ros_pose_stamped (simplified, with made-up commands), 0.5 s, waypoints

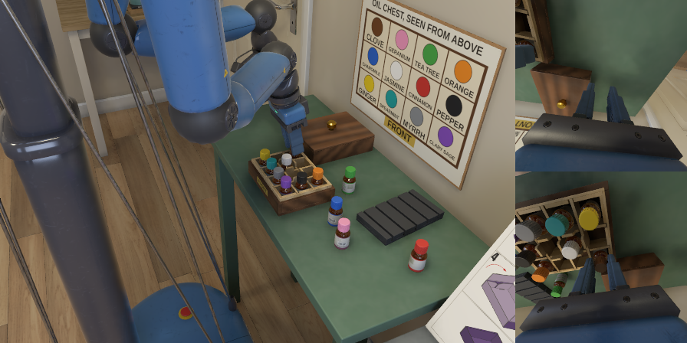R 382 45 70, 21 0 -98, 1 100 0, 25. L 409 199 112, 21 0 -98, -1 100 0, 25. Base. Camera -34 -762 657, 30 75 -59, 92 -38 -1
right_pose: {position: {x: 0.3825, y: 0.0451, z: 0.0704}, orientation: {x: 0.003, y: 0.995, z: -0.001, w: 0.105}}
right_gripper: {position: 0.0253}
left_pose: {position: {x: 0.4093, y: 0.1988, z: 0.1121}, orientation: {x: -0.003, y: 0.994, z: 0.001, w: 0.105}}
left_gripper: {position: 0.0254}
base: {forward: 0.0000, left: 0.0000, turn_left: 0.000}

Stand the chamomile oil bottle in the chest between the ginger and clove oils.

right_pose: {position: {x: 0.3809, y: 0.0143, z: 0.1042}, orientation: {x: 0.003, y: 0.994, z: -0.001, w: 0.105}}
right_gripper: {position: 0.0423}
left_pose: {position: {x: 0.4091, y: 0.1987, z: 0.1123}, orientation: {x: -0.003, y: 0.994, z: 0.001, w: 0.105}}
base: {forward: -0.0001, left: -0.0001, turn_left: 0.000}
